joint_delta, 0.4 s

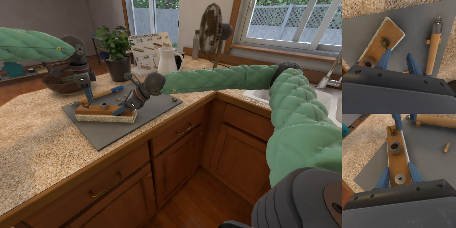R joints 96 65 -96 128 -103 34 17, 705 -156 60, 49 66 -57, 80 -60 0, 48. L joints 114 16 -111 85 -66 78 145, 825 -71 89, 1 0 -100, 99 -14 1, 44. Torso joints 540. Base. Camera 135 -53 406, 68 -45 -57, -55 -83 0

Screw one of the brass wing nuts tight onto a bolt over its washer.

R497498498499496500501490 L523535484563504483582501 B500500500
